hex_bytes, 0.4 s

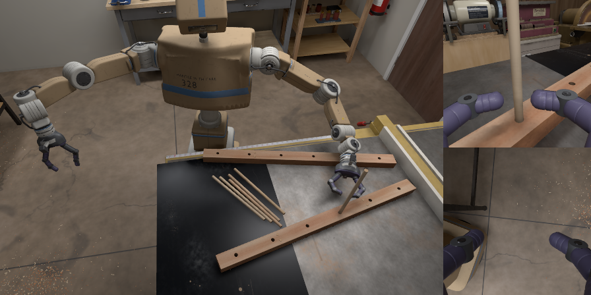R -619 841 661, 14 96 -26, -97 9 -21, 65, tips 0 -41 146, 0 41 147. L 434 887 538, -32 7 -95, -95 1 32, 24, tips 0 20 130, 0 -20 130. Base. Camera 987, -1 75 66, 100 2 0

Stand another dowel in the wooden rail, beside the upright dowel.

8008008008008008007A58008008008008008007FC8CE7BA6D26E4767CFD800800800800800800800800800
